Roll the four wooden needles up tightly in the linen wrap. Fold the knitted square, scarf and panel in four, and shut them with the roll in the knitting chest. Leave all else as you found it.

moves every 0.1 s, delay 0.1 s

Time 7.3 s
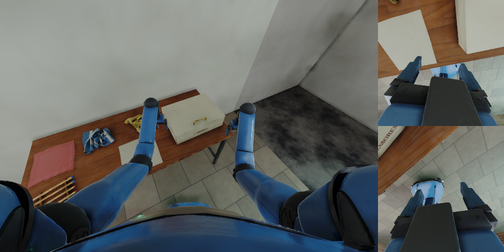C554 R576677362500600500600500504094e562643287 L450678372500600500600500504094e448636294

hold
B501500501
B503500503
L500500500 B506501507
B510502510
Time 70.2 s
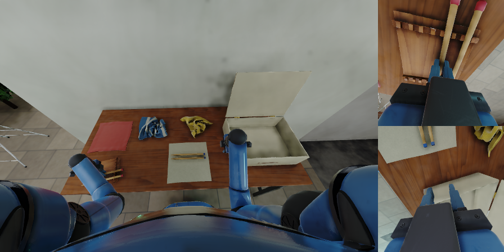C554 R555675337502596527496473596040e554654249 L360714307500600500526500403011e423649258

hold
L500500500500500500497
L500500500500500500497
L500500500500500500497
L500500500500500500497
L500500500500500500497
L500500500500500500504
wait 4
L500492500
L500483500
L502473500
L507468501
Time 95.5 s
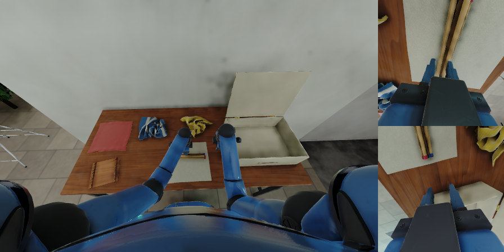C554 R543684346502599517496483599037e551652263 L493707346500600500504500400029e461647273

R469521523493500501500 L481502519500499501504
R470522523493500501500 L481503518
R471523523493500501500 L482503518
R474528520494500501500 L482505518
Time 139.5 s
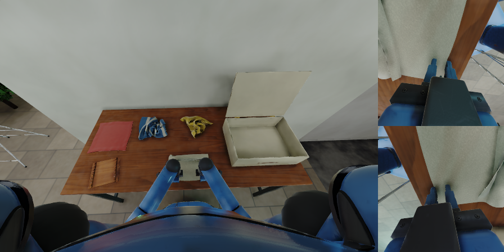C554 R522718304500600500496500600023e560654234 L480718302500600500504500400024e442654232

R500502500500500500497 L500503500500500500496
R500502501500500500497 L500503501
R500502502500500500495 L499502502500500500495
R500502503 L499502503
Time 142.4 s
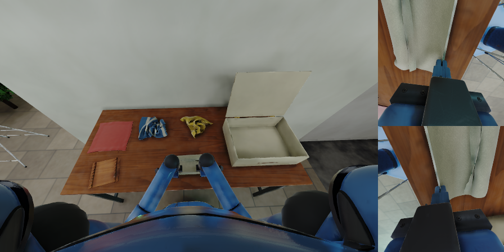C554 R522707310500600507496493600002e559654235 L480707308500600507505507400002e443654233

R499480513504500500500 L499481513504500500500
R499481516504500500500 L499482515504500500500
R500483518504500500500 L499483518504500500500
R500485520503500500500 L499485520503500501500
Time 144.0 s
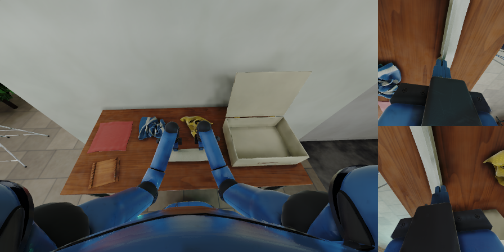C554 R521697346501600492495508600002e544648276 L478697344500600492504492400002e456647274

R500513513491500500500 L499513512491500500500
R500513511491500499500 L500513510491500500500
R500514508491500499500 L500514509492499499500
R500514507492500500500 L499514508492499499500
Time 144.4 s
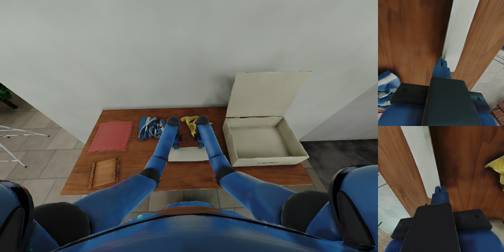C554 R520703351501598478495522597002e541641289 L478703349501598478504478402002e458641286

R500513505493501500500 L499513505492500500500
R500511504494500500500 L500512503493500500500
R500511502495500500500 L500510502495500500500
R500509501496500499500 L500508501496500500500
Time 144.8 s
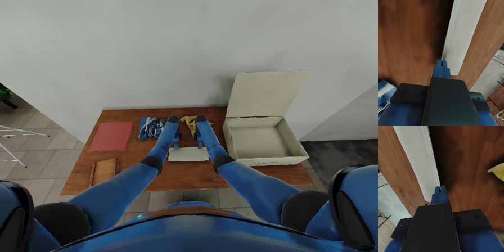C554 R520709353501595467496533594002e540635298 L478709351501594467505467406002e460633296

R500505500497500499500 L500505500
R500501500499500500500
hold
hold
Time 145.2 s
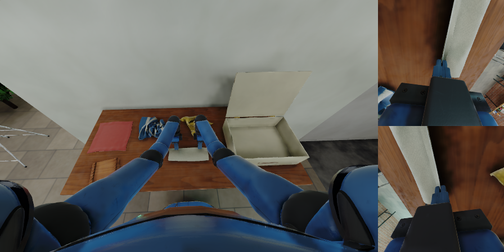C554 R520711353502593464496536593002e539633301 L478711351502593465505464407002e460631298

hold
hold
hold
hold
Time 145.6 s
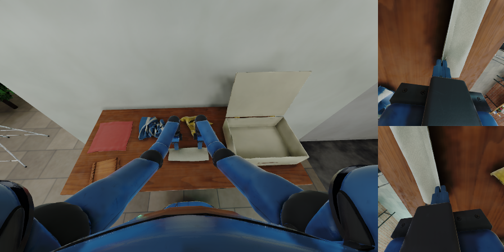C554 R520711354502593464496536593002e539633301 L478711352501594465505465407002e460631298

R500501502501500500500 L500501502
R500502504502500500500 L500502503501500500500
R500503504502500500500 L500503503502500500500
R500504504503500500500 L499505503503500500500
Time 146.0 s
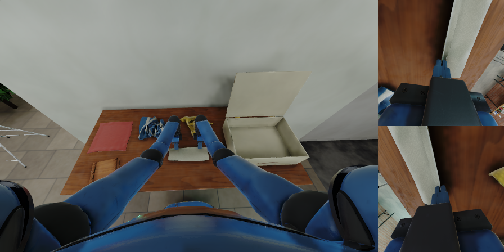C554 R520712355501594466496534594002e539632301 L478712352502594466505466406002e460631299

R500505504 L499506503503500500500
R499506503502500500500 L500506502502500500500
R500506503503500500500 L500506501502501500500
R500507502503500500500 L500506501502501500500
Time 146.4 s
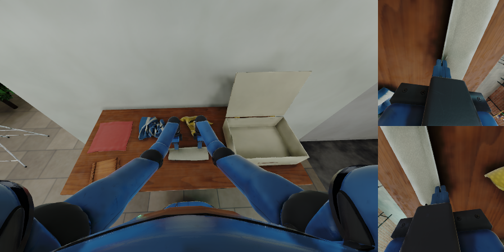C554 R520714356501595468496532595002e539632302 L478714354502595469505469405002e460631299

R500506501502500500500 L500505500503500500500
R500504500502500500500 L500504500
L500503499501500501500
L500500500
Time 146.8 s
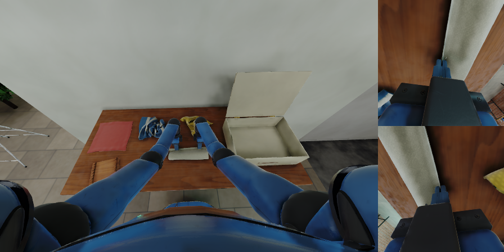C554 R520716357501596472496528596002e539633300 L478716354501596472504472404002e460632297

hold
hold
hold
hold
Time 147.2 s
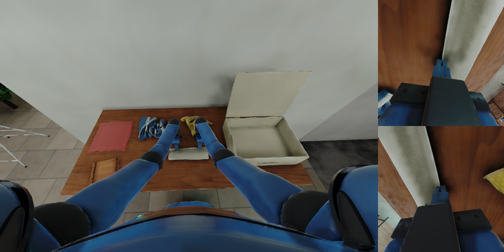C554 R520716357501596472496528596002e539633300 L478716354501596472504472404002e460632297

hold
hold
R500500500
hold
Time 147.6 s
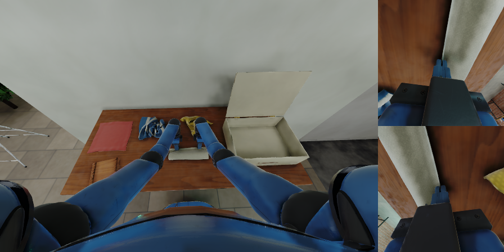C554 R520716357501596472496528596002e539633300 L478716354501596472504472404002e460632297

R500500500500500500510 L500500500500500500510
hold
hold
hold
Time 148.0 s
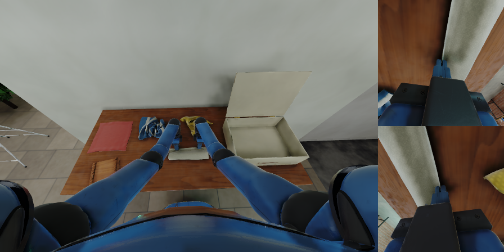C554 R520717357501596472496528596002e539633300 L478717354501596472504472404009e460632297

hold
hold
L500499500
R500499500
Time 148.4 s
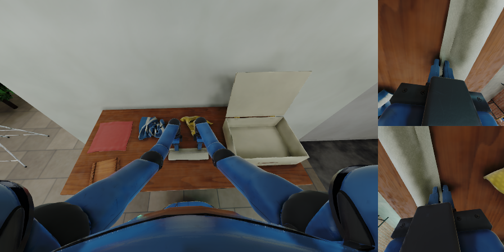C554 R520717357501596472496528596012e539633300 L478717354501596472504472404012e460632297

R500498501 L500498501
R500497501 L500497501
R500495501 L500495501
R500492501 L500492501
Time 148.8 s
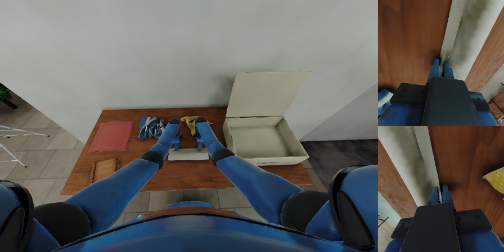C554 R520716357501596472496528596012e539633300 L478716354501596472504472404012e460632297

R500489501 L500489502
R500487500 L500488501
R500489500 L500489500
R500494500 L500494499
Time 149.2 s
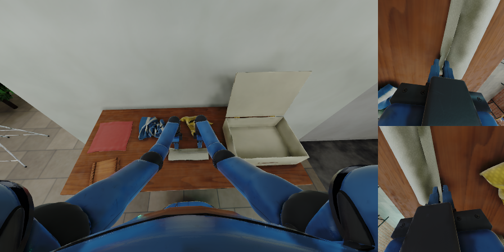C554 R520712357501596472496528596012e539634299 L478712355501596472504472404012e460633296

hold
hold
hold
L500499500
hold
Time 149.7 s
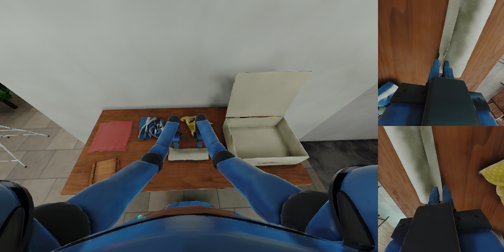C554 R520710358501596472496528596012e539634299 L478710355501596472504472404012e460633295

hold
R499497498502500500507 L501498498502500500507
R497495495504500500517 L503495496505500500517
R496493491506500500500 L504491492507500500500
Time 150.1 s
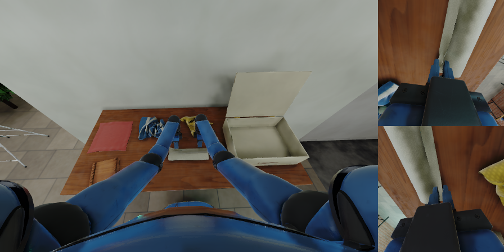C554 R520709357501597474496526596012e540637295 L478709354501597474504474403012e459636292

R496490488508500501527 L505490489508500500528
R497491483509500501500 L505492485509500500500
R498495481509500500508 L504495482509500500517
R499499479508500500500 L502499480507500501500
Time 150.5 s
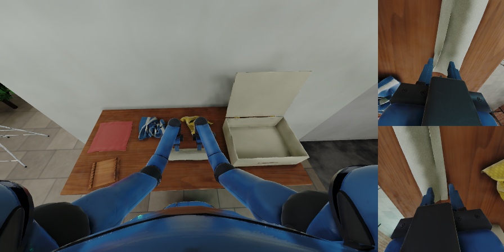C554 R518706351500599486496514599046e542645281 L480706349501599487504487401047e458645278

R500502479507500500506 L501502480506500501505
R501503481506500500500 L501503482506500500500
R501503483505500500503 L501503484505500500503
R500502487503500500500 L500502487503500500500
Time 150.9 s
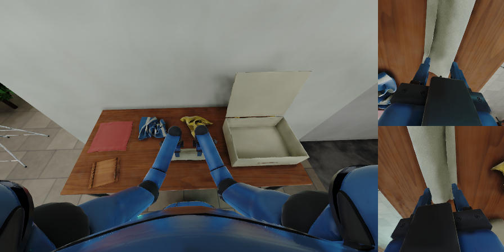C554 R518706343500600497496503600056e545651268 L481706341500600497504497400056e455650266

R500501491502500500500 L500502491502500500500
R500501495 L501501496
L501500499
hold
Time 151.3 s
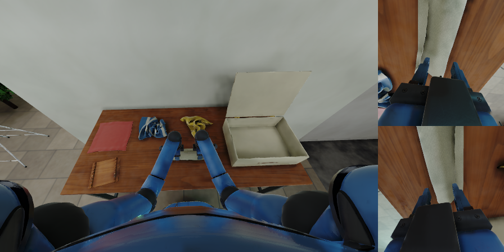C554 R518707339500600500496500600056e546652265 L481707338500600500504500400056e455651262

hold
hold
hold
R500502500 L500503500
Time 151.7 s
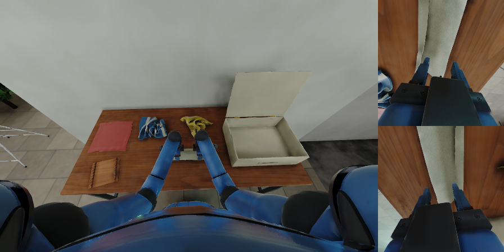C554 R518707339500600499496501600056e546652265 L481707338500600499504499400056e455651262

R500506500 L500506500
R500509500 L500509500
R500510500 L499510499
R500511500 L500511500501500500500
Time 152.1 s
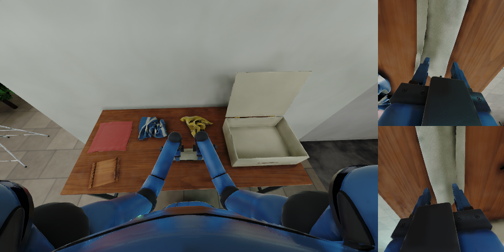C554 R518710339500600499496501600056e546652265 L481710338500600499504499400056e455651262

R500510500 L500511500
R500509499 L500510499
R500508500 L500508499
R500507500 L500506500
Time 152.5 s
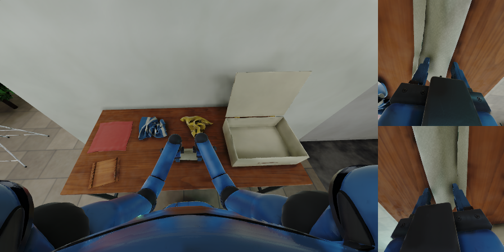C554 R518715339500600499496501600056e546652265 L481715337500600500504500400056e455651262

R500505500 L500505500
R500504500 L500504500
R500503499 L500503500
R500502500 L500502500
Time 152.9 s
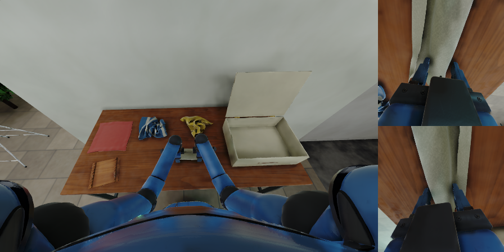C554 R518717339500600499496501600056e546652265 L481717338500600500504500400056e455651262

hold
R500500500 L500501500
R500500500501500500496 L500501500500500500496
hold
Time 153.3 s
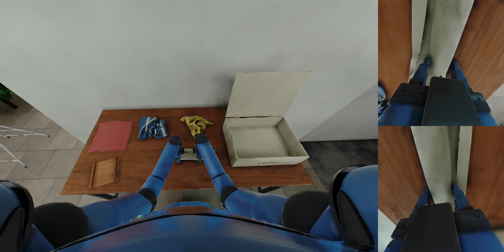C554 R518717339500600500496500600056e546652265 L481717338500600501504501400056e455651262

L500500499
hold
hold
hold
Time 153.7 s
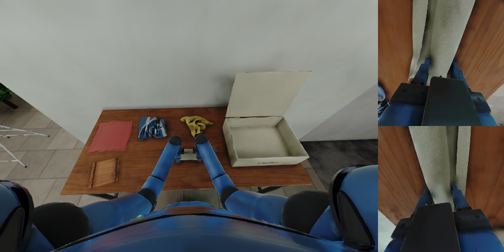C554 R518717339500600500496500600052e546652265 L481717338500600501504501400052e455651262

hold
hold
hold
hold
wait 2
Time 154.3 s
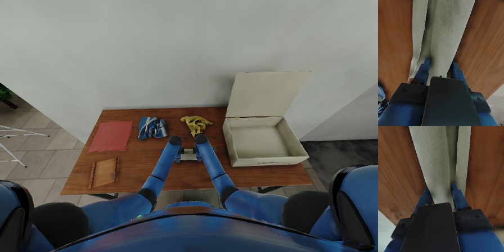C554 R518717339500600500496500600052e546652265 L481717338500600501504501400052e455651262

hold
hold
hold
hold
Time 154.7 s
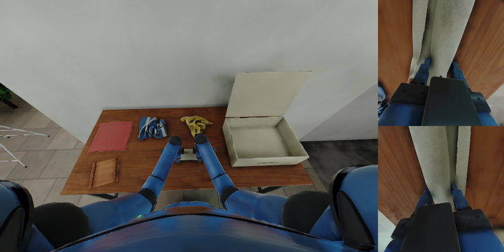C554 R518717339500600500496500600052e546652265 L481717338500600500504501400052e455651262

hold
hold
hold
hold
hold
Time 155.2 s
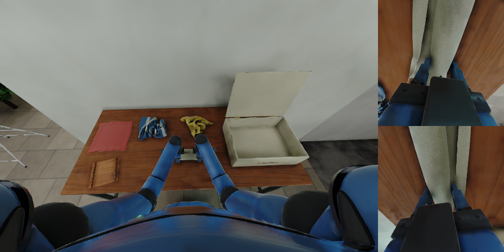C554 R518717339500600500496500600052e546652265 L481717338500600500504500400052e455651262

hold
hold
hold
hold
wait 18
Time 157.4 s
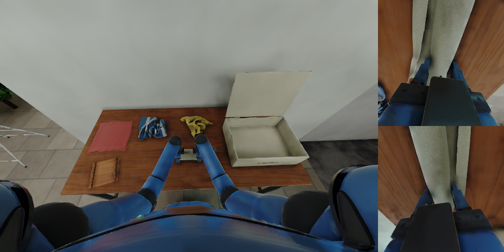C554 R518717339500600500496500600052e546652265 L481717338500600500504501400052e455651262

hold
hold
hold
hold
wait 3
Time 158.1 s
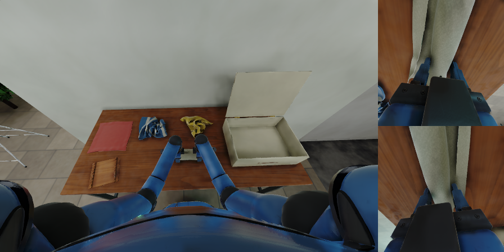C554 R518717339500600500496500600052e546652265 L481717338500600500504500400052e455651262

R500500500500500500496 L500500500499500500496
hold
L500500500500500500500
R500500500500500500506
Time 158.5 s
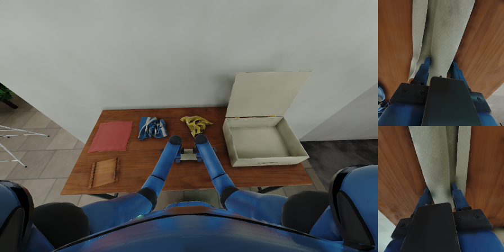C554 R518717339500600500496500600048e546652265 L481717338500600500504500400050e455651262

R500500499500500500490
hold
R500500500500500500509
hold
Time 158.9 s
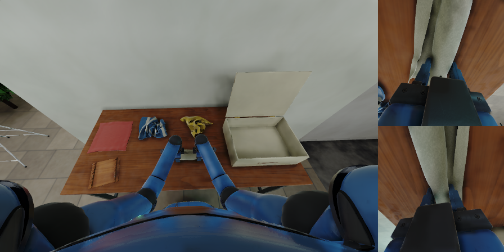C554 R518718339500600500496500600039e546652265 L481717338500600500504500400048e455651262

hold
hold
hold
hold
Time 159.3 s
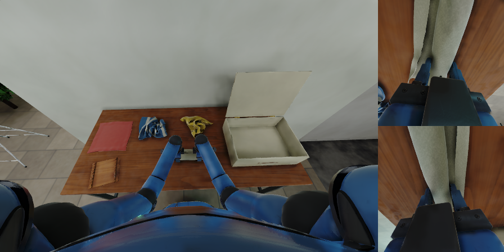C554 R518718339500600500496500600048e546652265 L481717338500600500504500400048e455651262

R500499500500500500496 L500500500500500500496
hold
hold
hold
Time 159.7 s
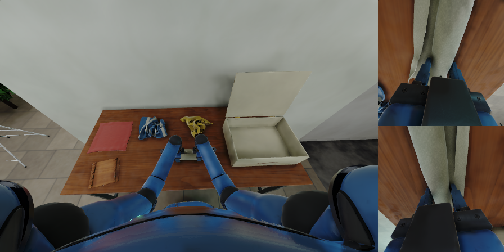C554 R518717339500600500496500600048e546652265 L481717338500600500504500400044e455651262

hold
hold
R500500499500500500496 L500499499500500500496
hold
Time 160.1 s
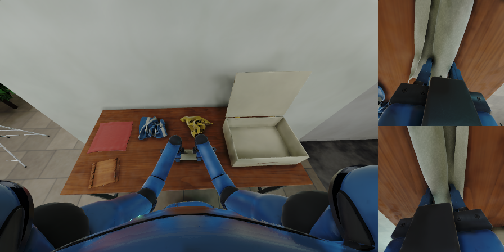C554 R518717339500600500496500600040e546652265 L481717337500600500504500400040e455651262

L500500500
R500500500
R500500500500500500497 L500500500500500500497
L500500499500500500497
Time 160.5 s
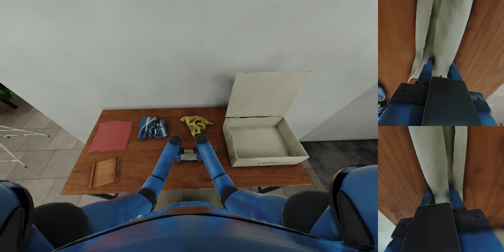C554 R518717339500600500496500600037e546652265 L481717338500600500504500400037e455651262

R500500499500500500497 L500500499500500500497
R500500498 L500500499
R500500498500500500497 L500500498500500500496
R500500498
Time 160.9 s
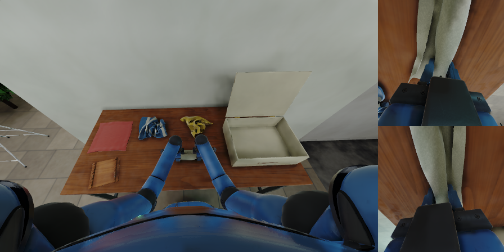C554 R518717339500600500496500600031e547652264 L481717337500600500504500400031e455651262

R500500498499500500496 L500500498500500500497
R500500498 L500500498
R500500498 L500500497
R500500498
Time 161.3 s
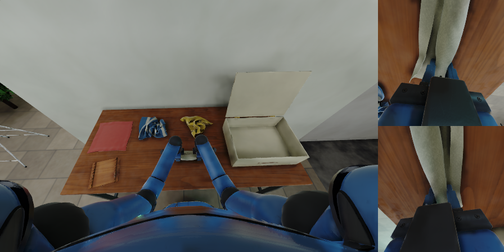C554 R518717338500600500496500600030e547652264 L481717336500600500504500400029e454651261

R500500498 L500501498
hold
L500500499
hold
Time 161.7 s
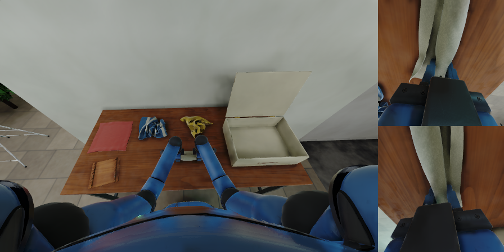C554 R518717338500600500496500600030e547652263 L481717336500600500504500400028e454651261

hold
hold
hold
hold
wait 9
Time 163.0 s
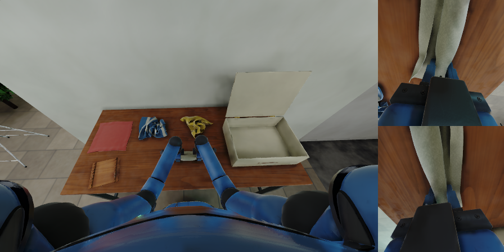C554 R518717338500600500496500600030e547652263 L481717336500600500504500400028e454651261

hold
hold
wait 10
R500500500500500500496 L500500500500500500496
hold
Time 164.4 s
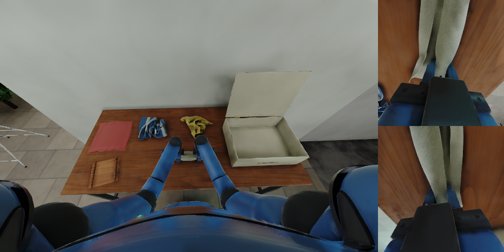C554 R518717338500600500496500600030e547652263 L481717336500600500504500400028e454651261

hold
hold
hold
hold
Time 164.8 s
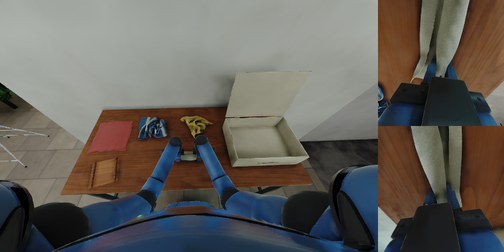C554 R518717338500600500496500600029e547652263 L481717336500600500504500400025e454651261

hold
hold
hold
R500499501 L500499500
R500497501 L500497500
